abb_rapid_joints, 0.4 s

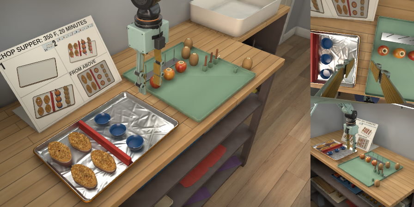R joints -16 44 94 1 42 14, 828 228 105, -1 1 -100, 3 -100 -1, 68. Torso joints 158. Camera 211 810 728, 54 -53 -65, -71 -71 -1
MoveAbsJ [-15.7,43.9,94.0,0.8,42.3,13.6], vmax, fine, tool0;
g_MoveTo 68.3;
Set_torso [157.7];

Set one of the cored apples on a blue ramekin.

MoveAbsJ [-10.0,45.8,89.4,-0.1,44.6,9.5], vmax, fine, tool0;
